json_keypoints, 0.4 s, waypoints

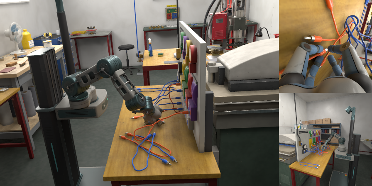R 489 -94 826, 15 73 -67, 78 33 53, 25, tips 0 -22 157, 23 0 158, 0 22 158, -22 0 157. Base. Camera 523 -1462 1522, -8 93 -36, 100 6 -7
{"arm": {"points": [471.6, -181.5, 906.5, 471.7, -101.2, 814.6, 506.6, -86.5, 838.4], "thumb": [0.0, -21.8, 157.2], "index": [22.6, 0.0, 157.6], "middle": [0.0, 22.0, 157.7], "ring": [-21.9, 0.0, 157.4]}, "base": [0.0, 0.0, 0.000]}

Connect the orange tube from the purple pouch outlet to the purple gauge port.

{"arm": {"points": [471.9, -180.7, 903.5, 474.5, -99.4, 813.3, 504.3, -86.9, 833.4], "thumb": [0.0, -23.5, 158.0], "index": [14.9, 0.0, 157.7], "middle": [0.0, 12.4, 157.8], "ring": [-24.7, 0.0, 158.1]}}
